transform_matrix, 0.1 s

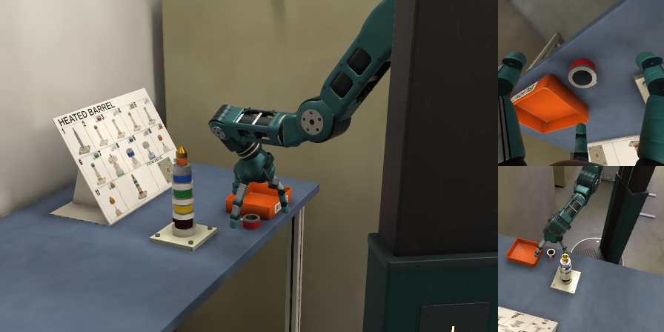R 433 253 56, 21 2 -98, 12 99 5, 148, tips 0 -84 153, 73 42 153, -73 42 153. Base. Camera -1011 436 652, 94 -11 -32, -12 -99 0
matrix: -0.969 0.124 0.214 0.433 0.131 0.991 0.020 0.253 -0.210 0.047 -0.977 0.056; gripper: 0.148; thumb: 0.000 -0.084 0.153; index: 0.073 0.042 0.153; middle: -0.073 0.042 0.153
base: 0.000 0.000 0.000

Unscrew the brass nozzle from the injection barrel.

matrix: -0.971 0.106 0.214 0.433 0.114 0.993 0.024 0.253 -0.210 0.047 -0.977 0.058; thumb: 0.000 -0.080 0.153; index: 0.071 0.041 0.152; middle: -0.071 0.041 0.153
